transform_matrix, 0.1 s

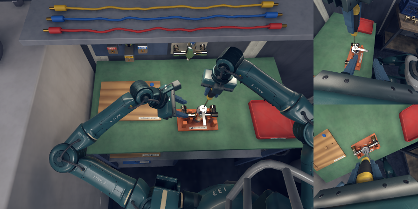R 473 92 314, 0 0 -100, -3 -100 1, 29. L 390 189 306, 15 -72 -68, -98 -21 0, 46. Base. Camera 88 240 994, 40 7 -91, 19 -98 1
right matrix: 1.000 -0.032 -0.001 0.473 -0.032 -0.999 -0.005 0.092 -0.001 0.005 -1.000 0.314; gripper: 0.029
left matrix: 0.139 -0.978 0.155 0.390 -0.667 -0.208 -0.716 0.189 0.732 -0.003 -0.681 0.306; gripper: 0.046
base: 0.000 0.000 0.000

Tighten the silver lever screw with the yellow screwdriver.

right matrix: 0.890 0.456 -0.003 0.474 0.456 -0.890 -0.007 0.092 -0.006 0.005 -1.000 0.315; gripper: 0.000
left matrix: 0.139 -0.978 0.155 0.390 -0.666 -0.209 -0.716 0.189 0.733 -0.004 -0.680 0.305
